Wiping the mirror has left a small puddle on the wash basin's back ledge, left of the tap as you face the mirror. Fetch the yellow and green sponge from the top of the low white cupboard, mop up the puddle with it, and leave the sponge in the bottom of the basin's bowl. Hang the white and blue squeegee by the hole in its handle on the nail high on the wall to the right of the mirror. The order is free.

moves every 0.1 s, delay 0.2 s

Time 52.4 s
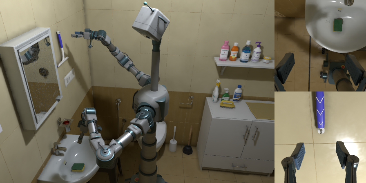C529 R385613682401500512488500401062e479677704 L413746534467594503511500599096e464715462

hold
hold
hold
hold
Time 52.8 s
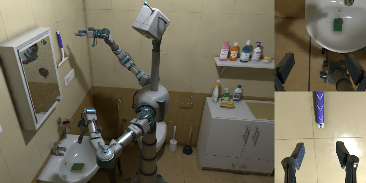C529 R389611682401500511489500401062e480676705 L413746534467594503511500599096e464715462

hold
hold
hold
hold
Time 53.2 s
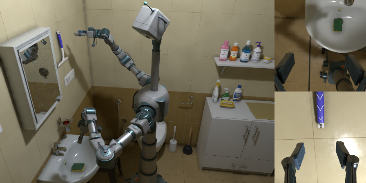C529 R389611682401500511489500401062e479676705 L413746534467594503511500599096e464715462

hold
hold
hold
hold
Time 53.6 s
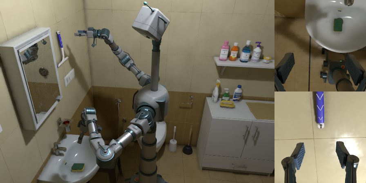C529 R389611682401500511489500401062e479676705 L413746534467594503511500599096e464715462

done
